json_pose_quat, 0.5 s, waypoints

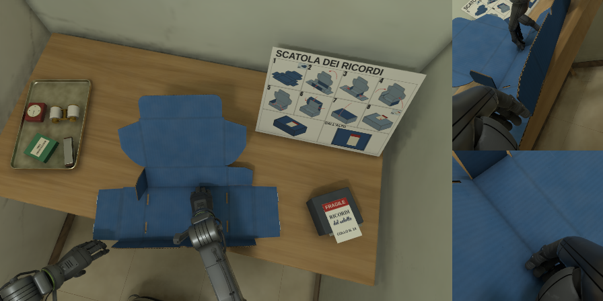R 620 -86 795, 2 1 -100, 88 48 2, 70, tips 12 -2 105, 18 81 105, 3 81 106, -10 81 102, -24 81 89. L 386 157 820, 10 -5 -99, -87 48 -12, 74, tips 12 4 104, 18 -83 105, 3 -83 106, -11 -83 103, -23 -82 89. Base. Camera 495 -219 1769, 32 10 -94, 27 -96 -1
{"right": {"position": [0.620, -0.086, 0.795], "rotation": [0.006, 0.511, 0.859, 0.007], "gripper": 0.070, "thumb": [0.012, -0.002, 0.105], "index": [0.018, 0.081, 0.105], "middle": [0.003, 0.081, 0.106], "ring": [-0.010, 0.081, 0.102], "little": [-0.024, 0.081, 0.089]}, "left": {"position": [0.386, 0.157, 0.820], "rotation": [0.031, -0.508, 0.859, -0.050], "gripper": 0.074, "thumb": [0.012, 0.004, 0.104], "index": [0.018, -0.083, 0.105], "middle": [0.003, -0.083, 0.106], "ring": [-0.011, -0.083, 0.103], "little": [-0.023, -0.082, 0.089]}, "base": [0.000, 0.000, 0.000]}

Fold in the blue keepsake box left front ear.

{"right": {"position": [0.619, -0.086, 0.788], "rotation": [0.005, 0.517, 0.856, 0.009], "gripper": 0.071, "thumb": [0.014, -0.003, 0.104], "middle": [0.003, 0.082, 0.106], "ring": [-0.010, 0.082, 0.102]}, "left": {"position": [0.398, 0.115, 0.810], "rotation": [0.040, -0.592, 0.802, -0.058], "gripper": 0.075, "middle": [0.003, -0.084, 0.105], "ring": [-0.011, -0.083, 0.102], "little": [-0.023, -0.083, 0.088]}, "base": [0.000, 0.000, 0.001]}
